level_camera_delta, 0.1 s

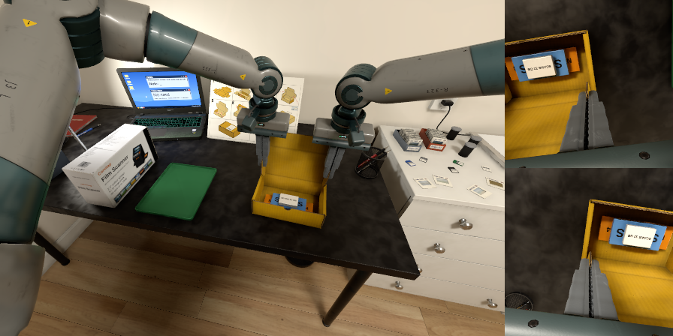R 219 407 460, 4 99 12, -96 0 27, 2. L 32 406 514, 3 99 12, -96 0 26, 2. Base. Head 12 40. Camera 560, 0 65 76, 100 0 0

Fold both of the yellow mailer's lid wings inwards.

R494517479530506493498 L495517477529494491498 B500500500 E500500
